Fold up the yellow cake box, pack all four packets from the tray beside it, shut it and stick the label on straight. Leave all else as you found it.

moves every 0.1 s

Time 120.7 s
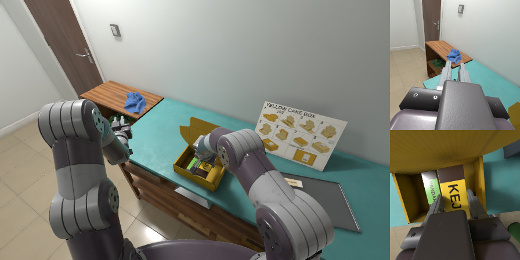C544 R520679374516594530588500453054e529575310 L415622395467510594594500533019e443554310

R507528513500503500500
R505537510
R502540503
R501536499
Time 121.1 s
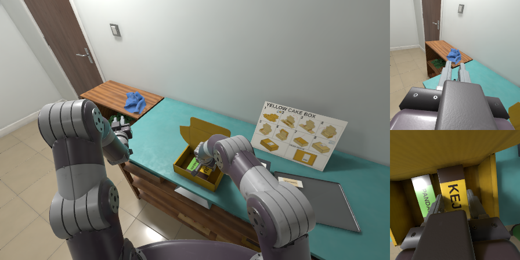C544 R521695377517594529587499451054e528587316 L415622394467510594594500533019e443554309

R501528499
R501517500
R502508502501500500510
R502502502
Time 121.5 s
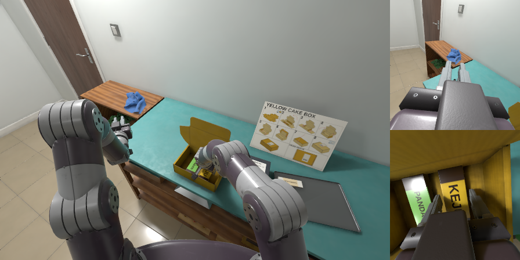C544 R522702378517594530587500451064e528594318 L415622394467510594594500533019e443554309

hold
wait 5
R502500499
hold
R502499498
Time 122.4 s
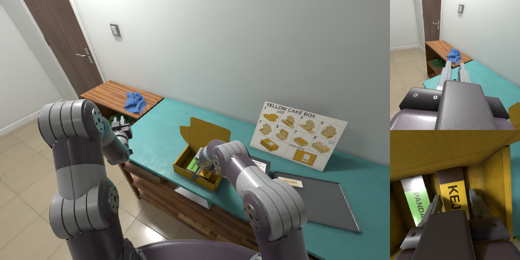C544 R522702378517594530587500451064e528595319 L415622394467510594594500533019e443554309

hold
R501499499
R500495499
R498471497
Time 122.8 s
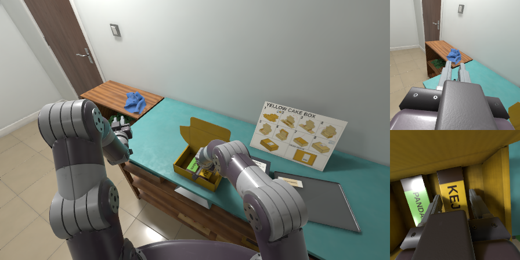C544 R522702378517594530587500451064e528594318 L415622394467510594594500533019e443554309

R499447493499500501500
R509444486498503501500
R524455481499508501500
R544476476499513501500
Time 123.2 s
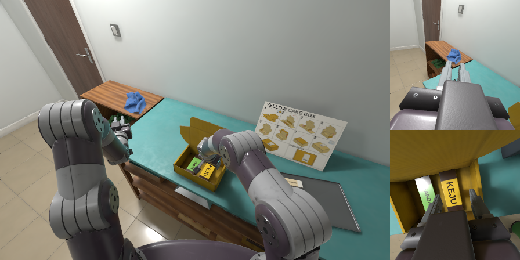C544 R526681373517594529585501447064e532576311 L415622395467510594594500533019e443554310

R558493472498517502497
R564503471497519502500
R565504471498519502500
R566504469498520501500
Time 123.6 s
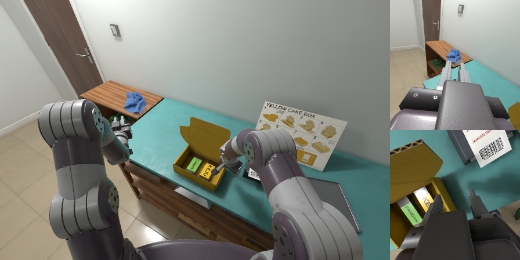C544 R551680362520596522568502427061e545570306 L415622395467510594594500533019e442554310

R565503469498520501500
R565504469498520501500
R565504469499521501500
R565504469499521501500
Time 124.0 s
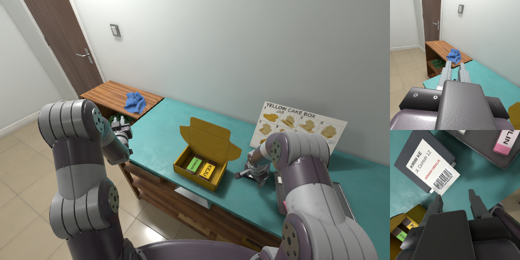C544 R578682350522597513544502410061e559569303 L415622395467510594594500533019e442554310

R564504469498521502497
R564505470498521502497
R564505470498521501500
R563505470498521501500
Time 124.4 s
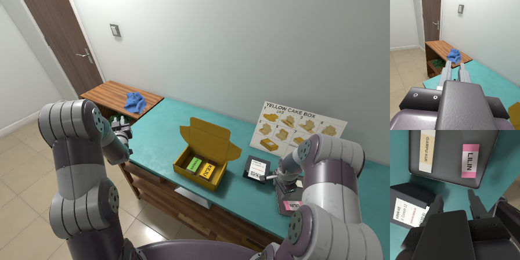C544 R605685337521598504515501401058e575570301 L415622395467510594594500533019e442554310

R560504472498520501500
R537502481499512500500
R514500492500505499500
hold
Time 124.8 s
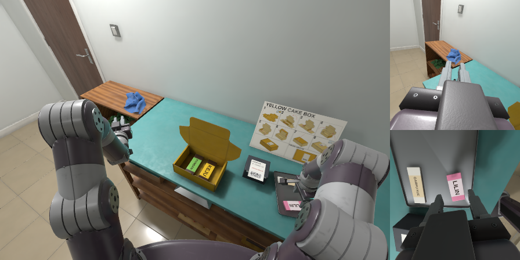C544 R621686330520598499496500400058e584573299 L415622395467510594594500533019e442554310

hold
hold
hold
R505515498500498500500
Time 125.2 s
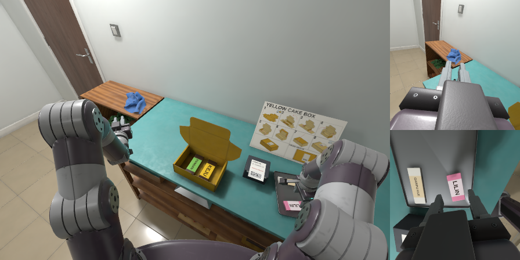C544 R621686330520598499496500400058e584573299 L415622395467510594594500533019e442554310

R508531497500497500500
R506539497
R502536498
R499526499
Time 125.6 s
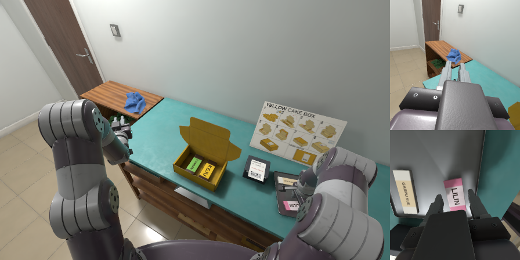C544 R623701329520598499498499400058e589584302 L415622395467510594594500533019e442554310

R498516499
R499507499
hold
hold
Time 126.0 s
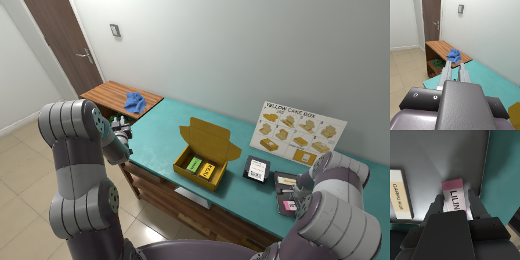C544 R623705329520598499498500400058e590588303 L415622395467510594594500533019e442554310

R500499500500500500477
hold
hold
hold
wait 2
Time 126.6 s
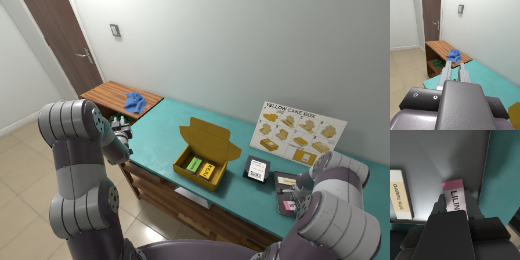C544 R623705329520598499498500400043e590588303 L415622395467510594594500533019e442554310

hold
R499499499
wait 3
R485481504500498500500
R469466508500495500500
R453467512500492500500
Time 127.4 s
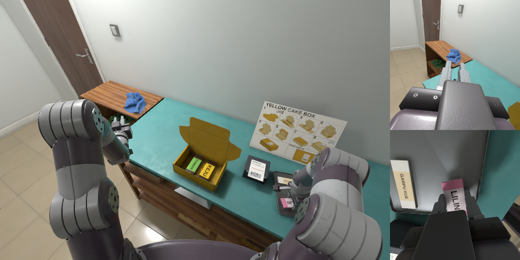C544 R617698331521598500502500400043e584581302 L415622395467510594594500533019e442554310

R441479514500490501500
R436485517500489501500
R436486518500488501500
R436486520500487501500
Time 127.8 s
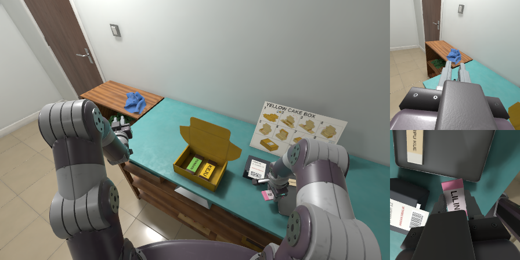C544 R592691338521598503517500402043e568574303 L415622395467510594594500533019e442554310

R436486522500486502500
R437487524500486502500
R439487527500485502500
R439489529500485501500
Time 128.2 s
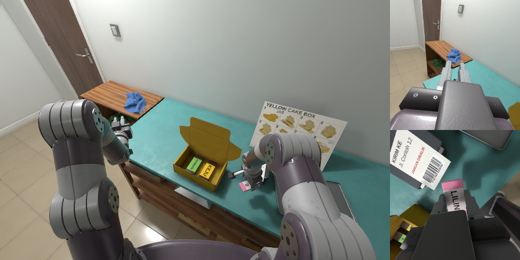C544 R566685349520598507537499407043e553571305 L415622395467510594594500533019e442554310

R439490530500485501500
R440491531501484501500
R440493532501484502500
R440495532500483501500
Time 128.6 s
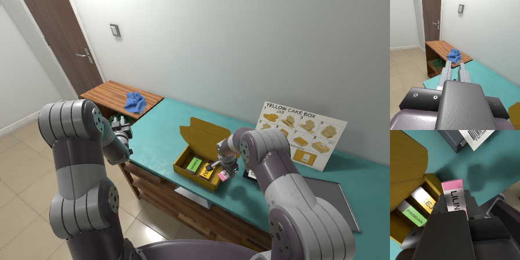C544 R541682362518598512557499418043e540573310 L415622395467510594594500533019e443554310

R441497533500482501500
R441498533501482501500
R441498533501481501500
R441497533501480501500
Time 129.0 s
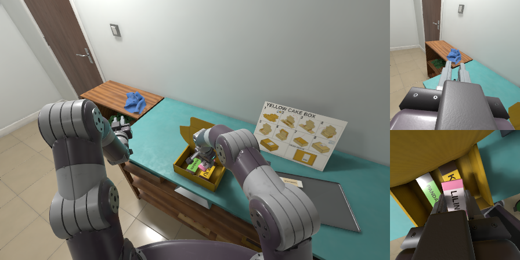C544 R515681376514598515577499436043e527581316 L415622394467510594594500533019e443554309

R445497531501481501500
R466498519501488501500
R488499507
hold
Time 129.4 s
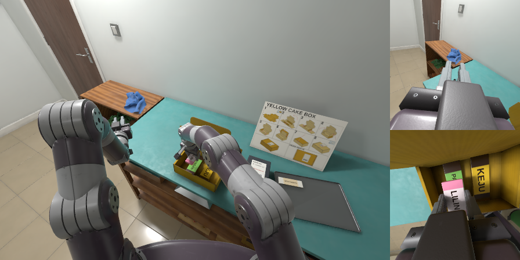C544 R500681384511598517587499451043e521589320 L415622394467510594594500533019e443554309

hold
hold
hold
R505514506
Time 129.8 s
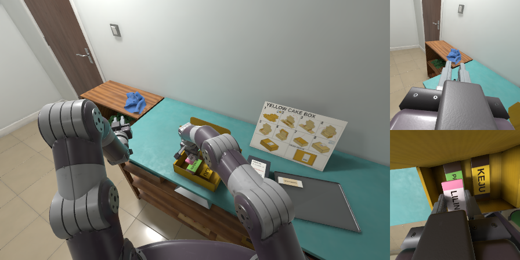C544 R500680385510598518587500451043e520589320 L415622394467510594594500533019e443554309

R509528512
R507538509
R503538503
R501529499
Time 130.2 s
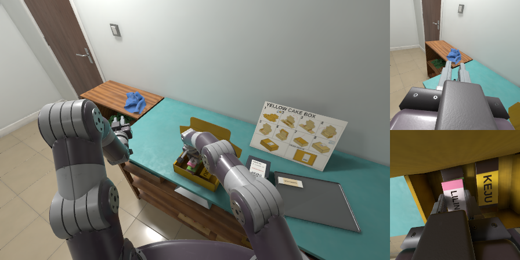C544 R502695388511598517587499450043e520602324 L415622394467510594594500533019e443554309

R500517499501500501510
R501507499
R502502499500500500500
R501499499
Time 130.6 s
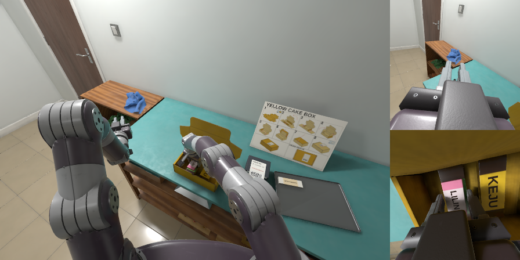C544 R502700388510598517587500450053e520605325 L415622394467510594594500533019e443554309

hold
hold
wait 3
R502499499
hold
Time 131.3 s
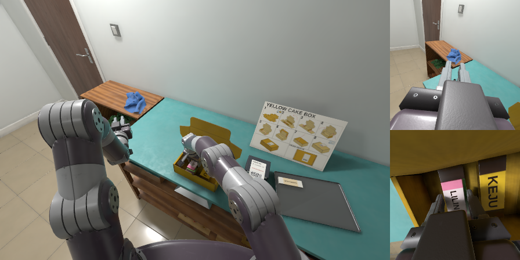C544 R503700388510598517587500450053e520605325 L415622394467510594594500533019e443554309

hold
hold
R499472495
R501448491
R516447484500502500500
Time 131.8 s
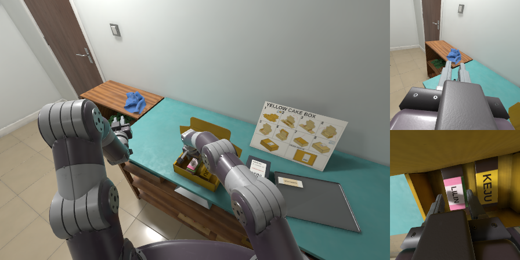C544 R502689386510598518587500450053e521596322 L415622394467510594594500533019e443554309

R534460477499504500500
R549473472499506500500
R556482470499507500500
R559486470499508499500
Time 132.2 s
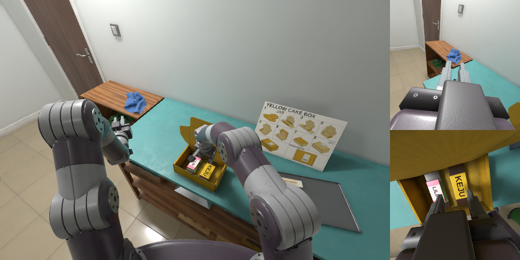C544 R520677377511598518583501444053e532577315 L415622395467510594594500533019e443554310

R559488470499509499503
R561490471499511499500
R562492474499513500500
R563495479499515500500
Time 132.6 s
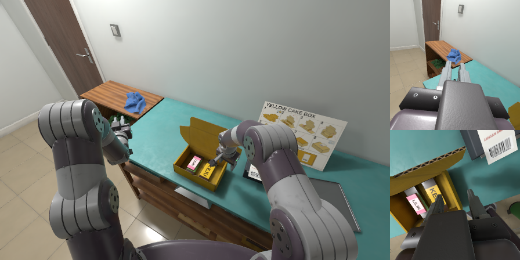C544 R545672366513598516574501432056e544567307 L415622395467510594594500533019e442554310

R565498483499517499500
R566501488499518499500
R567504492499519499500
R566507496500520499500
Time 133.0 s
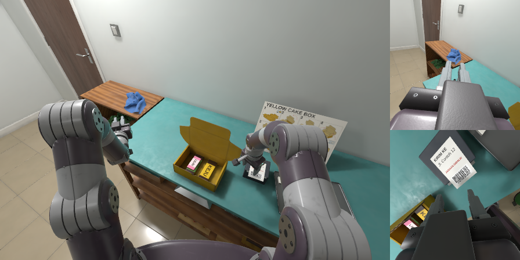C544 R573673361516598511554500416056e557566306 L415622395467510594594500533019e442554310

R566510499500521498500
R566513501500521498500
R565515503500521499503
R563515503500521499500
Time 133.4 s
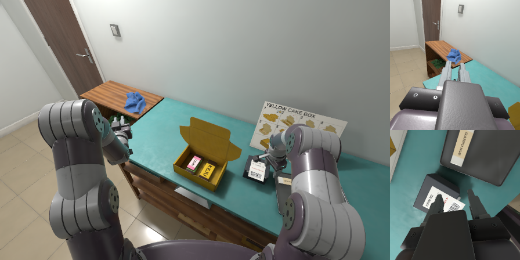C544 R600678362519598505526500403059e571574311 L415622395467510594594500533019e442554310

R563516502500521499500
R564516500501522499500
R560514499501522498500
R538508498501514498500
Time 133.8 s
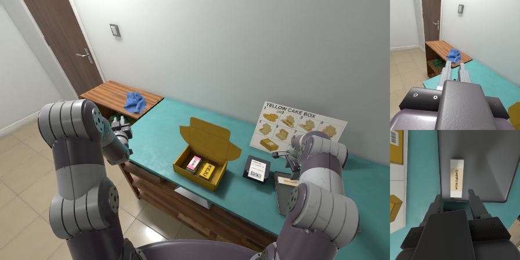C544 R626685363519598498494499400059e586588315 L415622394467510594594500533019e442554309

R514503498
hold
R499498499500500499500
hold
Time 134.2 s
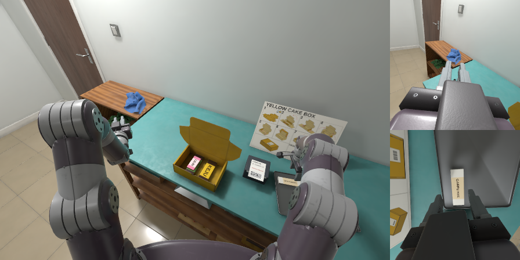C544 R630686362520598498490500401059e588590316 L415622394467510594594500533019e442554310

hold
hold
hold
R498499499
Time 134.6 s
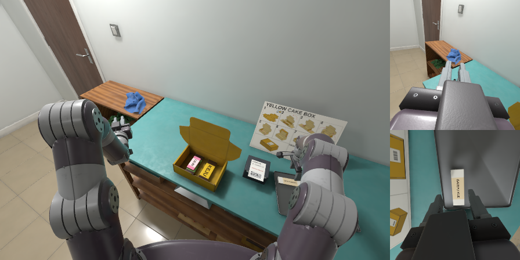C544 R630686362520598498490500401059e588590316 L415622394467510594594500533019e442554309

R498499500
hold
hold
hold
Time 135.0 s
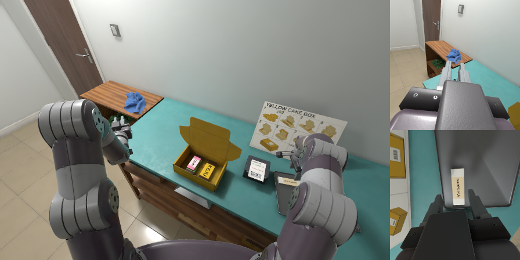C544 R629686363520598498490500400059e587590316 L415622394467510594594500533019e442554309

R501514494
R502530491
R502536493
R501533497
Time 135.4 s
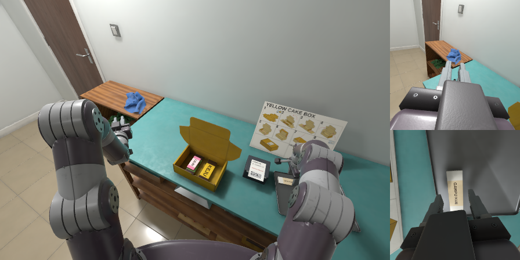C544 R630698360520598497490499401059e589596317 L415622394467510594594500533019e442554310

R500525498
R499515499
R499507499
hold
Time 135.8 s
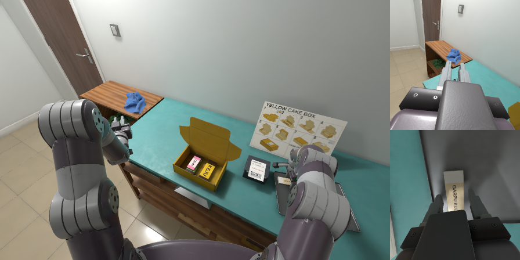C544 R630705360520598497490499401059e590602318 L415622394467510594594500533019e442554309

hold
R499499499501500500471
hold
hold
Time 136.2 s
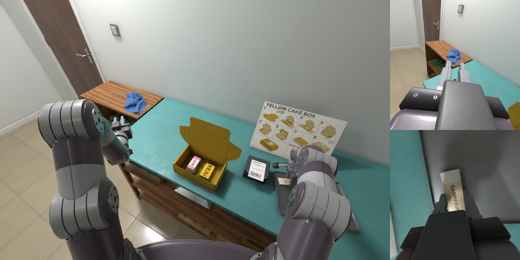C544 R630705360520598498490500401039e590602318 L415622394467510594594500533019e442554310

hold
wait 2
R492473495500497500500
R482449491500492500500
R468443488500487500500
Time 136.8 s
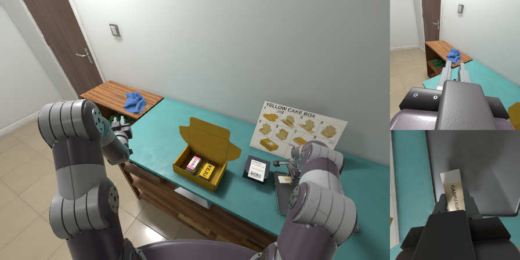C544 R627695359521598500496501400039e587591314 L415622394467510594594500533019e442554309

R455452486499484500500
R445464488498483501500
R438473491498483501500
R435484494499483501500
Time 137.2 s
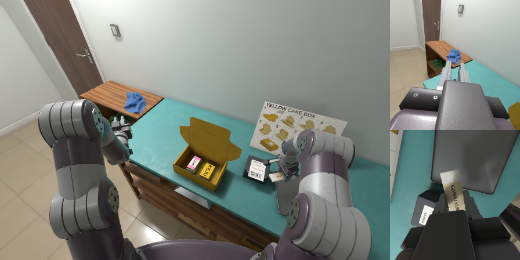C544 R605678354521598505520500402039e573572307 L415622395467510594594500533019e442554310

R433491497500484501500
R432497499500484501500
R430501502499484501500
R431505505499483502500
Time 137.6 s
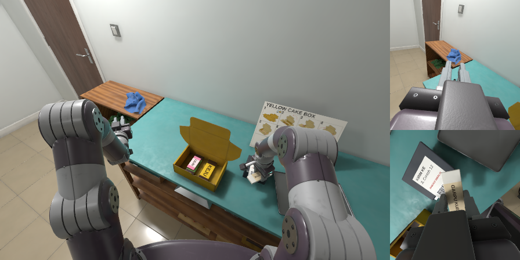C544 R577676354520598509543500410039e558567305 L415622395467510594594500533019e442554310

R432506508500483502500
R432506512500482501500
R433505516500482501500
R435503522500481502500
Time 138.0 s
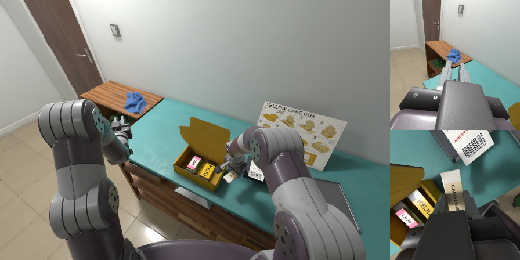C544 R548679359517598513564499423039e544569307 L415622395467510594594500533019e442554310

R437501526500479502500
R438501530501478501500
R443501531501478501500
R464500520501486501500
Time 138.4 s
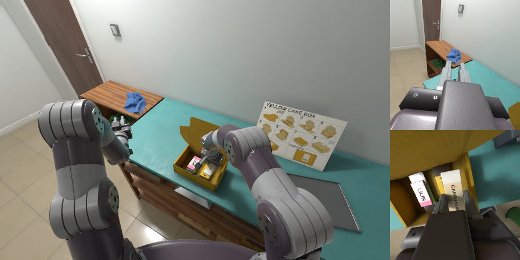C544 R523680372512598517585499447039e532576313 L415622394467510594594500533019e443554310

R487499506
hold
R501499498500499501500
hold
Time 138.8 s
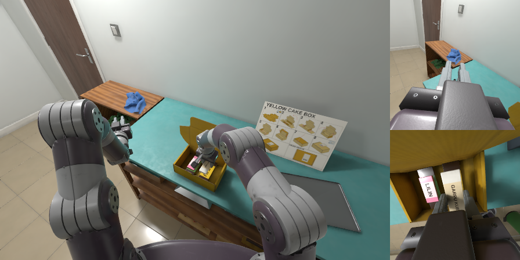C544 R519680373510598518587500451039e531577314 L415622394467510594594500533019e442554310

hold
hold
hold
hold
R502499499
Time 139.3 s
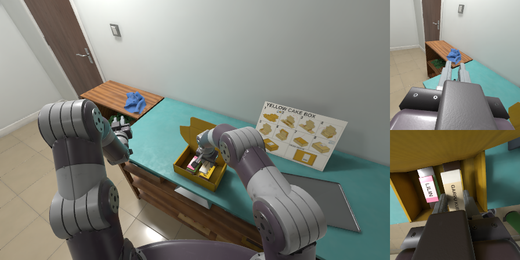C544 R519680373510598518587500451039e531577314 L415622394467510594594500533019e443554310

hold
hold
hold
R506513507
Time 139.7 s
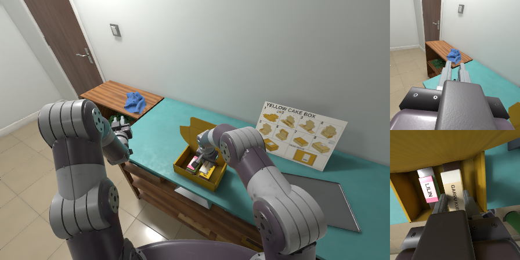C544 R520680374510598518587501451039e531577314 L415622395467510594594500533019e443554310

R510528514
R509539511
R504539504
R501530500
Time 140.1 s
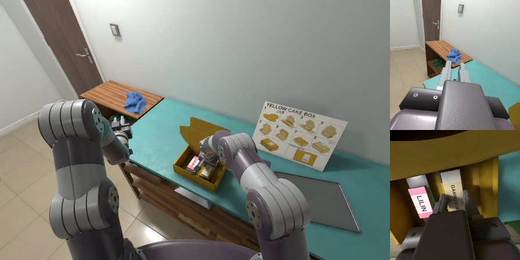C544 R522697377510598517587500451039e531588320 L415622394467510594594500533019e442554309

R500518499501499500510
R501508498
hold
hold
hold
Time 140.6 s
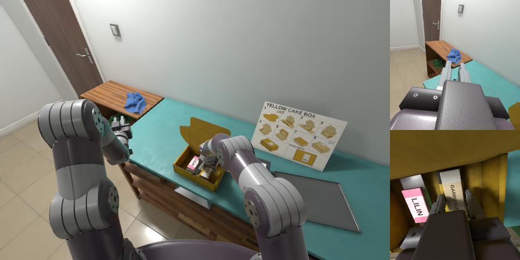C544 R523700378510598518588500452049e531592322 L415622394467510594594500533019e443554309

hold
R498474495 L529499505500506500500
R494450489 L557499512500512500500
R491441482 L569498512500514500500
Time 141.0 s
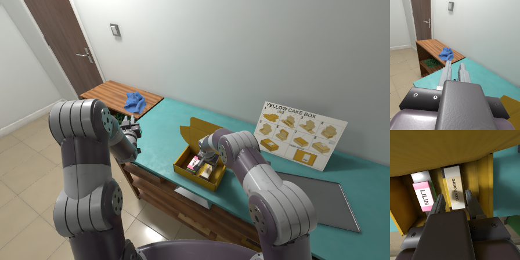C544 R521687375510598519588501452049e531584318 L430622398477510597597500523019e447554310

R490447477500499501504 L571498509500514500500
R495465483504492505500 L571499505500514500500
R505483492508484509506 L572499502500515500500
R524492500514481507500 L572500499500516500500
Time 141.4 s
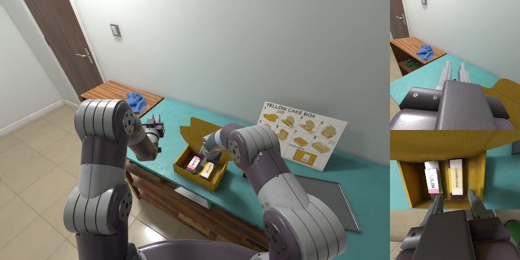C544 R521674370498596528593512467059e535569308 L460622401497510599600500503019e459554311

R536493504519483502500 L572500495500515500500
R526495502514490500500 L571499490500515500500
R510497500 L569498487500515500500
L567500484500515500500
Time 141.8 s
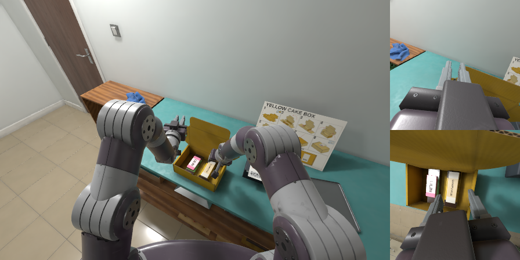C544 R529673371492590543597517481059e541565305 L489622397518510598598500482019e469554310

L566500481500515500500
L566499477500515500500
L563499475500514500500
L539499482500509500500
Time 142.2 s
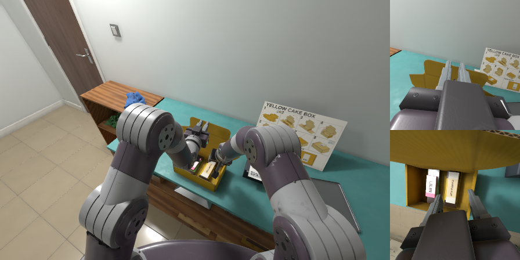C544 R529673371492590542597517481059e541565305 L516623388536511593593500464019e479555306

L514499493
L501499498500502500500
hold
L499499499
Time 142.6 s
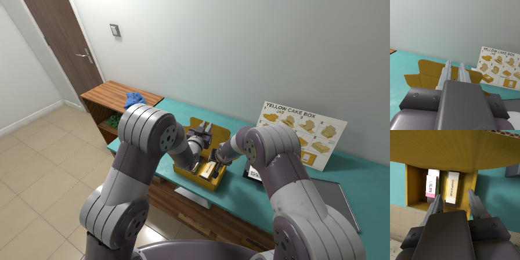C544 R529673371492590542597517480059e542565305 L517623387538511592592500462019e480555305

hold
hold
R499499499
R498499499
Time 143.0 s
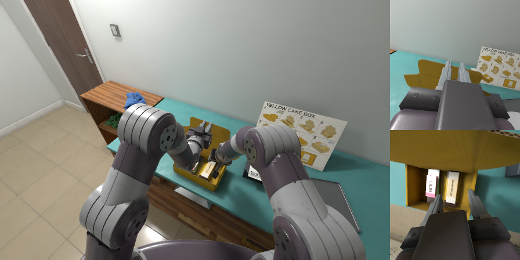C544 R529673371492590542597517481059e541565305 L517622388538511592592500462019e480555306

hold
hold
hold
R501499499501500500500
R505498499503498499500
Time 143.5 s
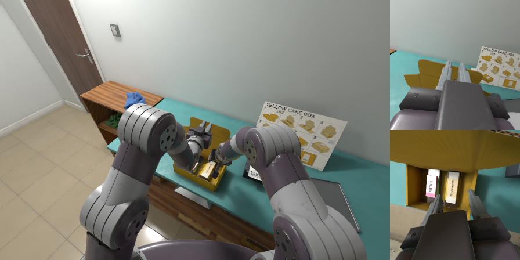C544 R529673371492590543597517481059e541566304 L517623388538511592592500462019e480555306

R513496499507495498500
R521491499513493497500e512492496 Le499500500
R527486496517491496500e516488495 Le499501500
R530481491520489494500e518486492 Le500502500
